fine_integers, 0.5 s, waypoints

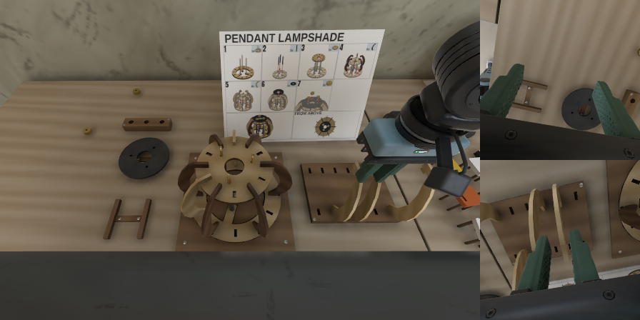R 360 -235 203, 0 1 -100, -1 100 1, 22. L 395 426 279, -2 21 -98, 100 5 -1, 76. Base. Head 0 57. Camera 177 0 533, 54 0 -84, 0 -100 0
36014,-23514,20260,-201,31395,79,2177,39460,42560,27941,-20568,-21507,-2071,7612,0,0,0,-7,9951

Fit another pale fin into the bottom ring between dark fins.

36271,-23526,16130,-63,31396,79,2177,39436,42569,27956,-20569,-21504,-2072,7612,7,-1,1,-10,9948
